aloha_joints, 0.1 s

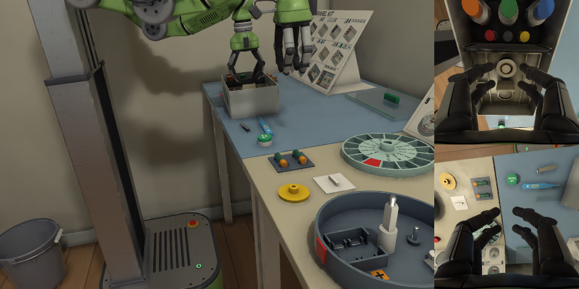R joints 22 -28 89 52 119 149 11, 433 -339 995, 0 0 -100, 7 100 0, 20, tips 18 -18 146, 18 18 146, -18 18 147, -18 -18 147. L joints -28 -22 59 70 52 -138 -104, 411 23 901, 1 0 -100, 100 -8 1, 42, tips 18 29 146, 18 -29 146, -18 -29 146, -18 30 146. Torso joints 773. Base. Camera 167 -1030 1147, 10 91 -41, 98 -16 -11
[-0.488, -0.376, 1.033, 1.229, 0.910, -2.402, -1.818, 0.33, 0.018, 0.029, 0.146, 0.018, -0.029, 0.146, -0.018, -0.029, 0.146, -0.018, 0.030, 0.146, 0.382, -0.495, 1.556, 0.913, 2.074, 2.608, 0.186, 0.16, 0.018, -0.018, 0.146, 0.018, 0.018, 0.146, -0.018, 0.018, 0.147, -0.018, -0.018, 0.147, 0.773, 0.000, 0.000, 0.000]

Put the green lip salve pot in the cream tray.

[-0.488, -0.402, 1.138, 1.196, 0.985, -2.502, -1.743, 0.33, 0.018, 0.029, 0.146, 0.018, -0.030, 0.146, -0.018, -0.028, 0.146, -0.018, 0.029, 0.146, 0.382, -0.494, 1.555, 0.913, 2.074, 2.607, 0.186, 0.16, 0.018, -0.018, 0.146, 0.018, 0.017, 0.146, -0.018, 0.018, 0.146, -0.018, -0.018, 0.146, 0.773, 0.000, 0.000, 0.000]
